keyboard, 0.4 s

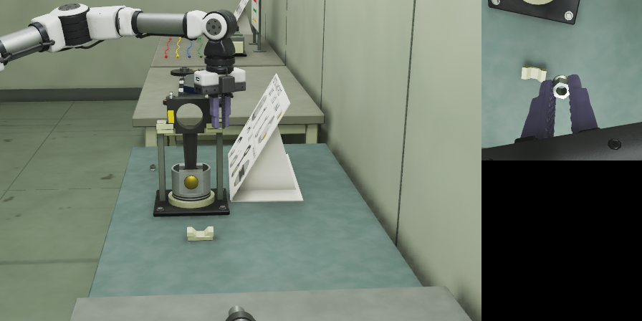R -47 391 1544, 0 100 0, 88 0 47, 15. Base. Camera 641, 0 30 95, 100 0 0

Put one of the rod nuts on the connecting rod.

> a16 r78 w62 e11 x15
